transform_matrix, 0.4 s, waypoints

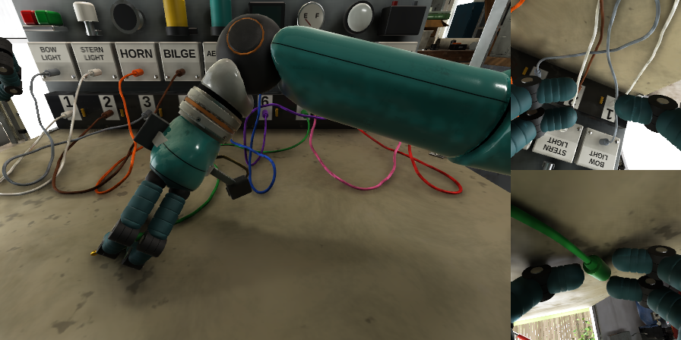R 372 140 7, -33 59 -74, -93 -32 17, 17, tips 0 -17 130, 12 19 130, -12 15 131. L 500 339 131, 67 0 -74, -26 93 -24, 25, tips 0 22 129, 12 -21 131, -12 -21 131. Base. Head 0 29. Camera 191 0 192, 88 0 -48, 0 -100 0
right matrix: 0.131 -0.933 -0.334 0.372 -0.744 -0.316 0.589 0.140 -0.655 0.172 -0.736 0.007; gripper: 0.017; thumb: 0.000 -0.017 0.130; index: 0.012 0.019 0.130; middle: -0.012 0.015 0.131
left matrix: -0.692 -0.263 0.673 0.500 -0.357 0.934 -0.003 0.339 -0.628 -0.242 -0.740 0.131; gripper: 0.025; thumb: 0.000 0.022 0.129; index: 0.012 -0.021 0.131; middle: -0.012 -0.021 0.131
base: 0.000 0.000 0.000
head: -0.001 0.499

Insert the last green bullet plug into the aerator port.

right matrix: 0.131 -0.936 -0.328 0.372 -0.742 -0.312 0.594 0.140 -0.657 0.165 -0.735 0.004; gripper: 0.006; thumb: 0.000 -0.012 0.130; index: 0.012 0.013 0.131; middle: -0.012 0.007 0.131
left matrix: -0.692 -0.263 0.673 0.501 -0.358 0.934 -0.003 0.339 -0.627 -0.243 -0.740 0.130; gripper: 0.027
base: 0.000 -0.001 0.000
